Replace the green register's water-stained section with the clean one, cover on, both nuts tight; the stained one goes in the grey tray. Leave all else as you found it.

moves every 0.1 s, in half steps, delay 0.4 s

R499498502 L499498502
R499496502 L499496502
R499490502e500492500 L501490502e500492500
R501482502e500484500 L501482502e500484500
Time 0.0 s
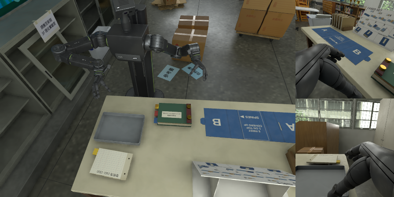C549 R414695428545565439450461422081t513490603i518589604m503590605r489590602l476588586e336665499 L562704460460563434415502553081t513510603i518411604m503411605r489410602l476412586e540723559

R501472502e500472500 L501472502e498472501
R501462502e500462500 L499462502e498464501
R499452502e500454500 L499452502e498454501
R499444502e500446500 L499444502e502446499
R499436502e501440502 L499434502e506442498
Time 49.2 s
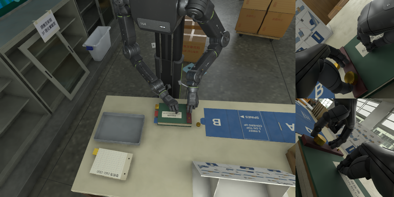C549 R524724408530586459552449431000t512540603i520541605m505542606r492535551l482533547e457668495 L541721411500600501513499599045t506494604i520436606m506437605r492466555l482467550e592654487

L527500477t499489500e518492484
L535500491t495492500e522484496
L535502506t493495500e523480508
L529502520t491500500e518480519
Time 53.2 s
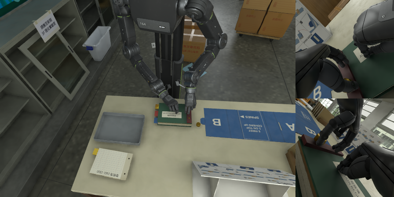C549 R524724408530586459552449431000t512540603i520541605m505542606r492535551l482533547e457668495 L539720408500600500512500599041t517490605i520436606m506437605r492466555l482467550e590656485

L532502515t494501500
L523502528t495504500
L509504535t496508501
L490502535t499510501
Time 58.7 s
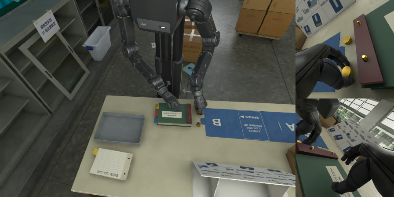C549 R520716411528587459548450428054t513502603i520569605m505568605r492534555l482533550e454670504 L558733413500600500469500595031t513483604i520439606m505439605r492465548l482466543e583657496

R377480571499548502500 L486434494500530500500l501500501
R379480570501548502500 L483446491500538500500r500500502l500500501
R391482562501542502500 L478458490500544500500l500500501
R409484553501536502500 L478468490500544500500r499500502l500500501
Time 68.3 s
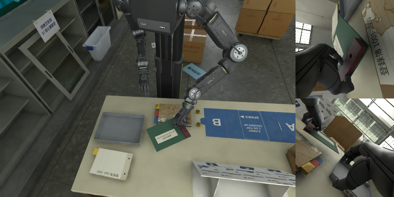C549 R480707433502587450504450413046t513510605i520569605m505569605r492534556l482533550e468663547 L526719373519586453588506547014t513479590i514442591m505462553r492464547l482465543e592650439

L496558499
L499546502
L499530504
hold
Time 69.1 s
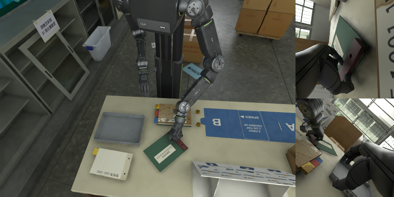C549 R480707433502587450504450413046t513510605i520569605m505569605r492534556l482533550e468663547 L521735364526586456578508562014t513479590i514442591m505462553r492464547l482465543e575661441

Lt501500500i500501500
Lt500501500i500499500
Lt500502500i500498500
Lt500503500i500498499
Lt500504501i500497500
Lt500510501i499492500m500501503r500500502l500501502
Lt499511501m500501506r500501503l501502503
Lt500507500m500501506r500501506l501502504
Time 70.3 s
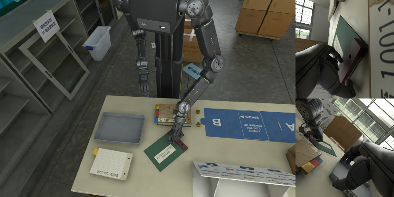C549 R480707433502587450504450413046t513510605i520569605m505569605r492534556l482533550e468663547 L521735364526586456578508562029t512490591i513433591m505463557r492465550l482467545e575661441

Re433512491 Ll500500501
Re420512485 Lr500500501l500500501
Re408510478 Ll500500502
Re396508469 Lr500501501
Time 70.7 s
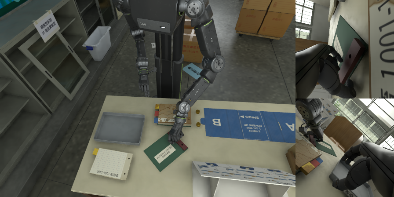C549 R480707433502587451504450413046t513510605i520569605m505569605r492534556l482533550e464664547 L521735364526586456578508562029t513489591i513432591m505464562r492466554l482467548e575661441

R501498502e388506455
Re382500442
Re380494430
R499502498504500499500e396492421 L499492502
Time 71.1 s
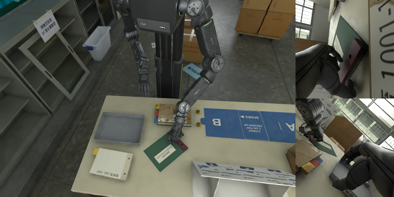C549 R480707433502587451504450413046t513510605i520569605m505569605r492534556l482533550e450666543 L521735364526586456578508562029t513489591i513432591m505464562r492466555l482467550e575661441

R511508488516504499500e442500419 L498468501
R523514478529510498500e489510424 L501442502500498500500
R536516472539512499500 L506420505
R543518470543512497500 L511416515503492503500
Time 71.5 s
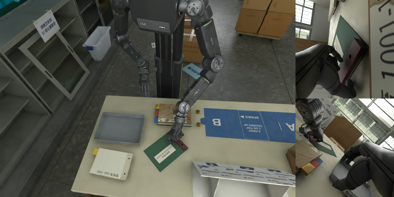C549 R480706433502587451504450413046t513510605i520569605m505569605r492534556l482533550e432665533 L521735364526586456578508562029t513489591i513432591m505464562r492467556l482467550e575661441

R545518470544512499500 L524430532507482510500
R545520468543512497500 L537452547513472517500
R543524468543512497500e555508412 L547472559517464522500
R539530469541512498500e552502417 L551486564518460524500e548488548
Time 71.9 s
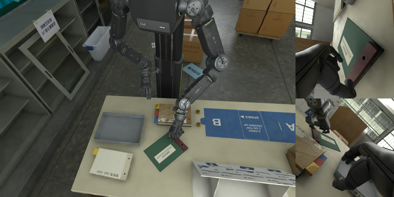C549 R484709429500594467498467406046t513510605i520569605m505569605r492534556l482533550e433668521 L521724365526586456577508563029t513489591i513432591m505464562r492467556l482467550e582657440

R529538479533510498500e543498435 L554494567518460524500e543488552
R519540486521506500500 L554496567517460522500
R509530495 L554498567520460523500
L554498567520460523500
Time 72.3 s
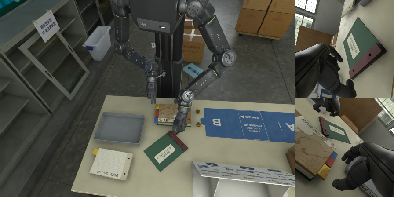C549 R491714424500600491491491401046t513510605i520569605m505569605r492534556l482533550e442669508 L528718374523592468564510576029t513489591i513432591m505464562r492467556l482467550e590654446

L554498567520460523500
L554498567519460521500
L554500567517460522500
L551508564517462520500
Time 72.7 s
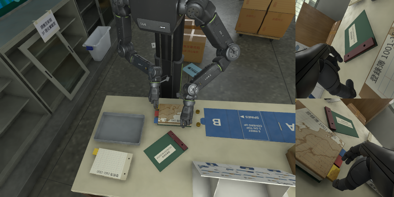C549 R494719423499600500488500401046t513510605i520569605m505569605r492534556l482533550e446669503 L537718385515597483544509590029t513489591i513432591m505464562r492467556l482467550e597652455

L540524550513470517500
L528536536510480512500
L515530521
L505516511502494501500
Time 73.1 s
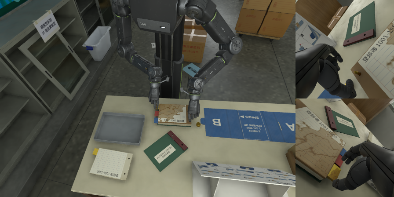C549 R494720423499600500488500401046t513510605i520569605m505569605r492534556l482533550e446669503 L545719396505600496521503598029t513489591i513432591m505464562r492467556l482467550e602649466

hold
hold
hold
hold
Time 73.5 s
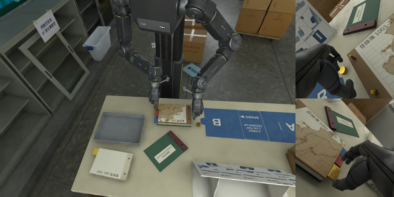C549 R494720423499600500488500401046t513510605i520569605m505569605r492534556l482533550e446669503 L548723400500600500513500599029t513489591i513432591m505464562r492467556l482467550e602649471

hold
hold
R499498502
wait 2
R499508502 L499508502
R499518502 L499516502e496504495
R499524502 L499524502
R498526501 L498526501
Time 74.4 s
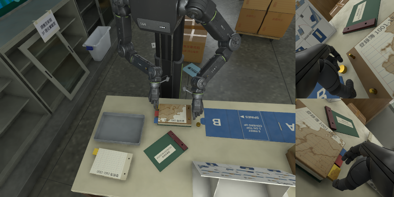C549 R494719423499600500488500401046t513510605i520569605m505569605r492534556l482533550e446669503 L548724401500600501512499599029t513489591i513432591m505464562r492467556l482467550e602649471

R498528501 L499526502
R498526501499500498500 L499524502498500501500
R499520502 L501516502
hold
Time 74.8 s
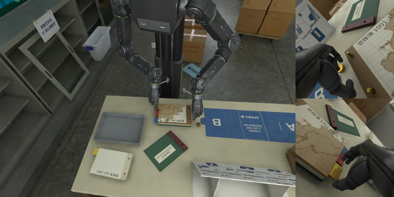C549 R494723423499600500488500401046t513510605i520569605m505569605r492534556l482533550e447669503 L548727401500600501512499599029t513489591i513432591m505464562r492467556l482467550e601650470

hold
L499500502
hold
hold
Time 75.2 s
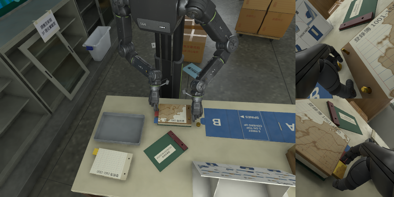C549 R494727423500600500488500401046t513510605i520569605m505569605r492534556l482533550e447669503 L549730401500600500512500599029t513489591i513432591m505464562r492467556l482467550e599652471

Rt500505500i500494500m500495500
Rt500510500i500490500
Rt500506500i500495500m500495500
Rt500504500i500495500m500495500
Rt500499500i500501500m500495500
Rt501513497i500493499m500495498r500500499l500500499
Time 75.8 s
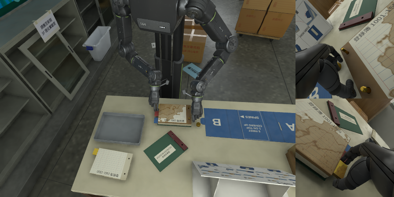C549 R494727423500600500488500401037t513514605i520564605m505565605r492534556l482533550e447669503 L548731401500600500512500599029t513489591i513432591m505464562r492467556l482467550e599652471

Rt502528491i499487497m499489496r500500497l500500498
Rt504537485i498482495m499485494l501500498
Rm499484494r500500497l501501498 L496498501
Ri498480494m500482493l501501498 L492498502
R501498502t504533487m500483494r500500498l500500498 L489498503
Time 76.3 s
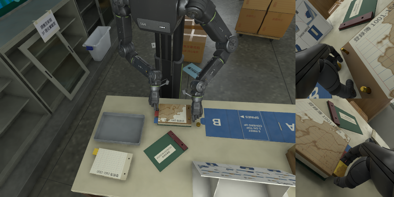C549 R494727423500600500488500401032t513517605i520561605m505561605r492534555l482533549e447669503 L548731401500600500512500599029t513489591i513432591m505464562r492467556l482467550e599652471

R504498501t503530489i499483496m500485495r500500498l500500498 L489498503
R508498500t502524492i499486497m499488496r500500498l500500498 L490498503
R511498501t501519495i499490498m499491498r500500498 L490498503
R511498501t501514497i499492498m499493498r500501498l500501498
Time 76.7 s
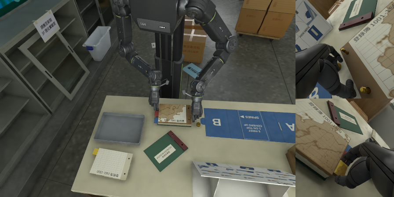C549 R494727423500600500488500401030t513519604i520561605m506561605r492534552l483533547e447669503 L548731401500600500512500599029t513489591i513432591m505464562r492467556l482467550e598652471

Rt502511498i499494499m500495499 L492500502
R506496500t503510498i500495499m501497499 L492496502t502500500i500501500
R504490501t505516497i500493499m501495499r499501499l500501499 L495490504t503500500
R502482501t506523494i500490498m500492498l500501500 L495482504
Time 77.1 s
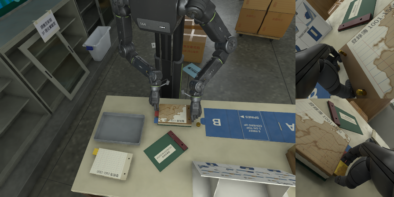C549 R494727422500600500488500401031t511518604i520561605m505561605r492534549l482533544e449669502 L547730401500600500512500599029t512489591i513432591m505464562r492467556l482467550e598653471

R502472501t506530490i499486496m499488496r499501499 L495474504t504500500
R502464501m499489496 L495466504
R502458501t506527491 L495458504t504501500i500502500
R502456501t507526492i500488497r500501500 L495456506t505501500
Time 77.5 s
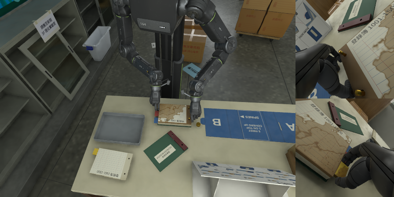C549 R495726422500600500488500401031t510517605i519561605m505561605r492535548l482535543e449669502 L546730401500600500512500599029t511489591i513431592m505464562r492467556l482467550e598653471

R502454501t507525493m500490497 L497454505i500502499
R502462501t507524493i500489497m500491497 L495462504t505501500
R504474501t507522494i499490498m500492497 Lt506501500
Rt506521495m500493498 L495488504
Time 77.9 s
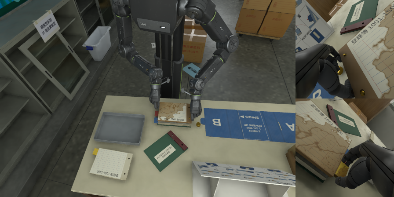C549 R495721422500600500488500401030t510517604i519560605m505560605r491535547l482535543e448669503 L546725400500600500512500599028t511489590i513432592m505464562r492467556l482467550e601650471

Rt507520495i500491498r500500499 Li500502500
Rt507519495i500491498
Rm500494498 Lt506501500
R498496501t507521495i500490498m500493498 L490498503t507501499
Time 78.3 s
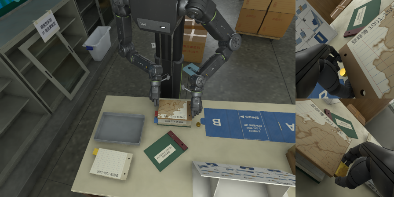C549 R495716423500600500488500401031t511517604i519560605m505560605r491536547l482535543e447669503 L546719400500600500512500599028t511489590i513432591m505464562r492467556l482467550e602649471

R473496494t507524493i499489497m500491497e475496493 L464496498
R442498486t508525493i499488497 L434496491i500501499
R414498480 L407496482
R401498478t508526492 L392498481t507502499e426558468
R395496478 L385496479
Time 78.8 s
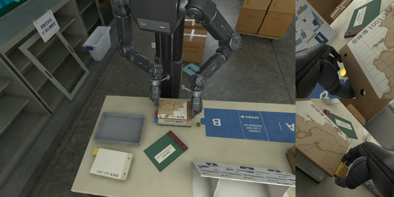C549 R494715422500600500488500401031t511517604i519560605m505560605r491536547l482535543e446669503 L546719400500600500512500599028t512488590i513433591m505464562r492467556l482467550e602649470

R394496476 L383496479i500499500
R394496476 L383496479t507502499
R394496476 L383494479
R392496476 L383494479498500501500i500499501
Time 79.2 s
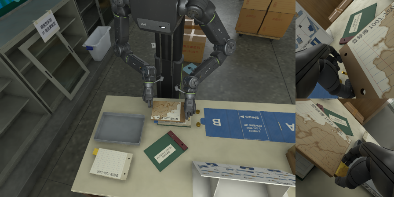C549 R481716419500600500488500401031t511517604i519560605m505560605r491536547l482535543e436668503 L532719397500600500512500599027t512488590i513434591m505464562r492467556l482467550e591658466

R392496476498502499500t508525493e438472496 L383494479t508503500
R392496476 L383496479t508503499
R394496476 L383496479
R394496476t508523493i500489497 L383496481
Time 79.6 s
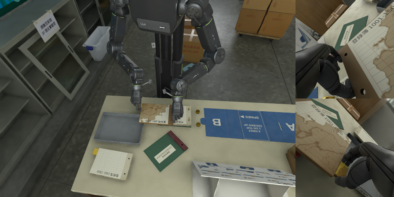C549 R463716415500600501488501401031t511517604i519560605m505560605r491536547l482535543e426664503 L515719393500600500512500599027t512488590i513433591m505464562r492467556l482467550e576665461

R394496476 L383494479499500502500
R394496476t508522494m500492497 L383494479
R395496478t508524493m499491497 L383494479
R394494476t508525493 L383494481e394484459
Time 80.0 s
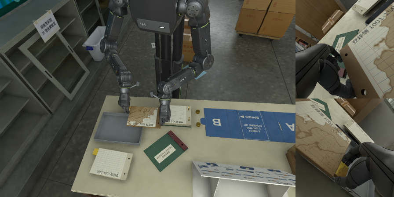C549 R445716411500600500487500401031t511517604i519560605m505560605r491536547l482535543e416659502 L497719389501600499513501599029t513489591i513432592m505464562r492467556l482467550e559669456

R396496475 L385494480498500501500t507502499
R405502477i499488498 L394500482
R418508479i499488497 L407508484e416466452
R448518487 L434516491e442472459
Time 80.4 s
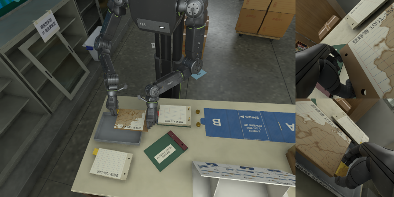C549 R427716407500600500487500401031t512517604i519560605m505560605r491536547l482535543e409654501 L479719385500600499513501599029t513489591i513432592m505464562r492467556l482467550e543668450

R475524493 L463522496t506502499e467478466
R497520497496500501500 L485518500
hold
L497502503501500502500
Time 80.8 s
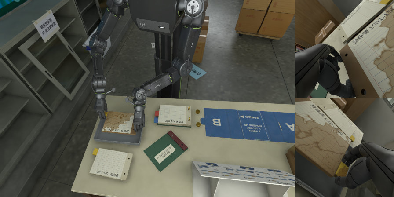C549 R411717404500600500487500401031t511517604i518560605m504560605r491536547l482535543e405650498 L463720381501600498513501599029t513489591i513432592m505464562r492467556l482467550e530664443

R506498498
Lt506502499
hold
R507504496 L498504501
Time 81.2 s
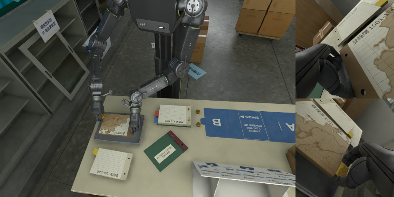C549 R409720403500600499487499401031t512517604i518560605m504560605r491536547l482535543e406651497 L460723380501600498514502599029t513489591i513432592m505464562r492467556l482467550e528663441

R510516491496500501500 L498518494497498503500
R509528489 L500530492t505502499i500501499
R509538489496500501500 L498540494e484488482
R508540493 L498542499e483484478
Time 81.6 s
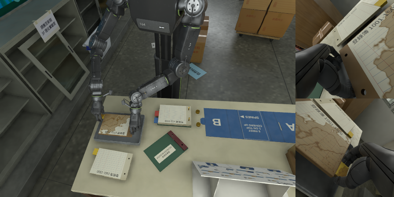C549 R408720403500600499487499401031t512517604i518560605m504560605r491536547l482535543e406651497 L460724380500600498514502599029t513489591i513432592m505464562r492467556l482467550e528663441

R508540498 L498540501e479484479
R508534500 L499532502e478484484
R508526500 L499526502e479486487
R508516500 L499516502i500500501e484488490
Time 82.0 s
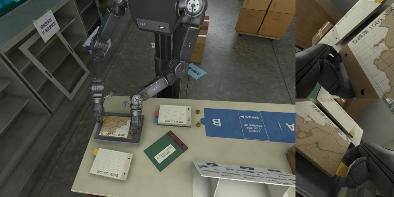C549 R409725402499600498487498401031t512517604i518560605m504560605r491536547l482535543e409652494 L460729379499600497514503599028t512489591i513433591m505464562r492467556l482467550e527661438

R508508498
hold
hold
hold
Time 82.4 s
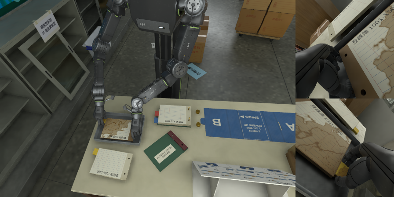C549 R409731401499600498487497401031t512517604i518560605m504560605r491536547l482535543e412653492 L460735379499600497513503599028t512489591i513433591m505464562r492467556l482467550e524660436

R502500499t506519496i500491498m501493498 L501500504t505502499
R500500500t502506499i500497499m500498499 L505500503
R496500501t500499500i500501500m500501500 L507500502
R494500502t500499500i500501500m499501500 L509500502
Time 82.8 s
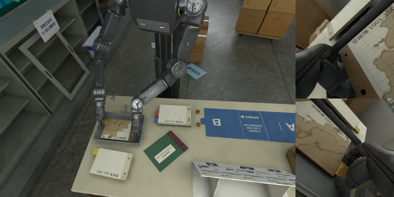C549 R409732401499600498487497401031t512517604i518560605m504560605r491536547l482535543e412653492 L460735379499600497513503599028t512489591i513432592m505464562r492467556l482467550e524659436

Rt500498500i500502500m500502500 L509500502
Rt499498500i500502500m500502500
R497500503t499494500i500506500m500505500r500499501l500499501 Lt500501499
R499496502t499492500i501507500m500506500l500500502 L502496501t499501499
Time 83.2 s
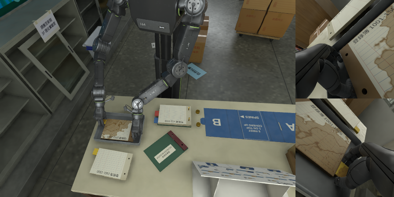C549 R408732401499600497487497401034t512515604i518562605m504562605r491536547l482535543e412653491 L461735379499600497513503599028t515489590i513433592m505464562r492467556l482467550e525660436

R499478502i501504500m501504500r500499505l500498504 L502478501498500501500t498501499
R501456502t500495500i501501500r500499504l500499502 L502454501r500499500
R502436501t501500500l501498503 L504432501t498500500
R503424497t500502500r500499503e467480516 L505420494t498500500
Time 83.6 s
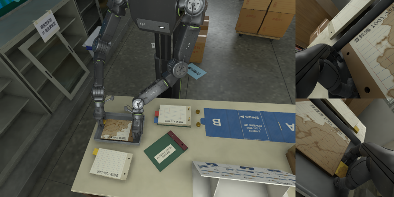C549 R408732401499600497487497401043t512511604i519568605m504567605r492535548l482535544e412653491 L461735379499600497513503599028t516489590i513433592m505464562r492467556l482467550e526660436

R509416483500502500500l501499502e473478500 L509412476500502500500
R516408462500504500500t500502500 L512408450502504499500
R522404441502506499500r500500502l500500501 L518406428502506499500
R528404427502508499500 L521406412504508499500
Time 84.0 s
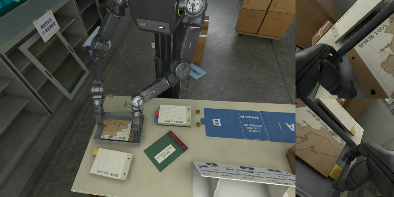C549 R408723401499600497487497401048t513508604i519569605m505568605r492534552l482532548e408652495 L461726378499600496513504599028t514489591i513433592m505464562r492466556l482467550e531661436

R532402419502508499500 L525404405502508499500e513458433
R533402417502508499500l500501501 L527404402502510499500
R533402417502510499500 L527404402502510499500
R531404417502510499500 L525406403502508499500
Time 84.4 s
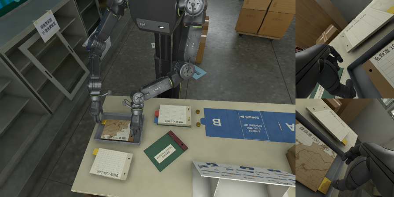C549 R410709393499600498484498401046t512510604i519569605m505568605r492533555l482532549e406648490 L464712368499600497516503599028t513489590i513433592m505464562r492466556l482467550e534659429

R531404417502510499500 L525406403502508499500
R531404417502508499500 L525408405502508499500
R530412426502508499500 L522414414502508499500
R525426438 L518426428
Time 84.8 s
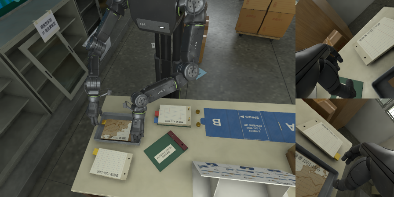C549 R415693379500600499479499402046t512510604i519569605m505568605r492533555l482533550e410643477 L468696352500600499521501598028t513489590i513433592m505464562r492466556l482467550e536651419

R516452462 L513450454500504500500
R509474483500502500500
L503488495
R501494502
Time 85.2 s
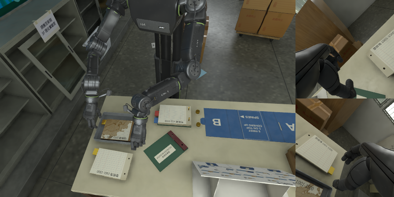C549 R420679366500600500474501403046t512510604i519569605m505568605r492533555l482533550e416635464 L471683337500600500525500597028t513489590i513433592m505464562r492466556l482467550e534642410

hold
hold
hold
hold
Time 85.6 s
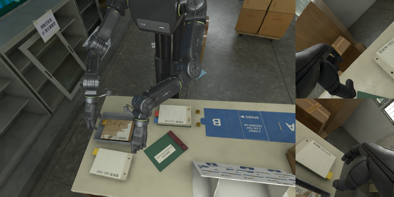C549 R421676363500600501474501404046t512510604i519569605m505568605r492533555l482533550e417633461 L472679334500600500526500596028t513489590i513433592m505464562r492466556l482467550e534639408

L503500503
hold
L503498503
hold
L501498504
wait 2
